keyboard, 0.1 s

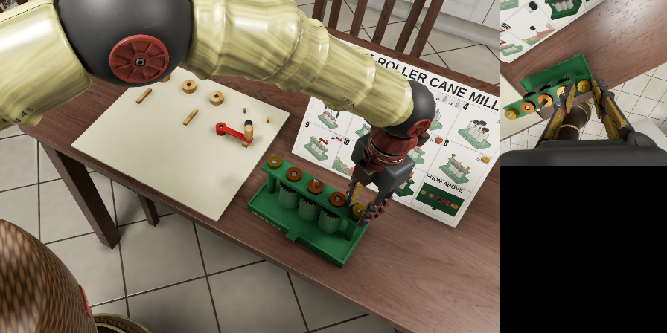R 228 740 428, 0 100 0, 56 0 -83, 36. Camera 898, 1 82 57, 100 -1 0

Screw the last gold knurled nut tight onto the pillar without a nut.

> a1 r2 s1 q4
